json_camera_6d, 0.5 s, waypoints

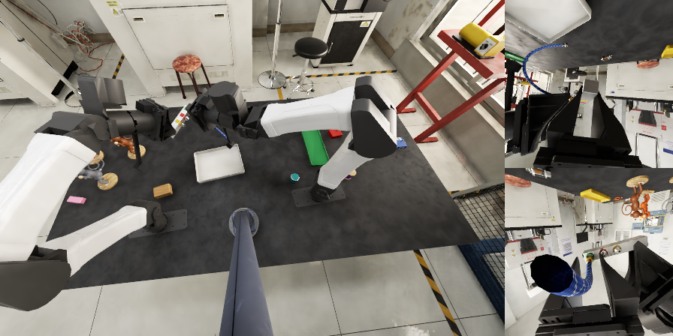R -183 -176 568, -83 -37 43, -50 83 -26, 35. L -269 -120 551, 34 -33 88, -87 -46 17, 21. Camera 625, 0 -46 -89
{"right": {"position": [-0.183, -0.176, 0.568], "rotation": [0.258, 0.427, 0.867, -0.499, 0.827, -0.259], "gripper": 0.035}, "left": {"position": [-0.269, -0.120, 0.551], "rotation": [-0.354, 0.823, 0.444, -0.870, -0.465, 0.167], "gripper": 0.021}}

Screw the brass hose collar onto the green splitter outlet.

{"right": {"position": [-0.183, -0.176, 0.568], "rotation": [0.577, -0.222, 0.786, -0.372, 0.785, 0.495], "gripper": 0.039}, "left": {"position": [-0.269, -0.120, 0.551], "rotation": [-0.357, 0.829, 0.431, -0.873, -0.460, 0.161], "gripper": 0.012}}
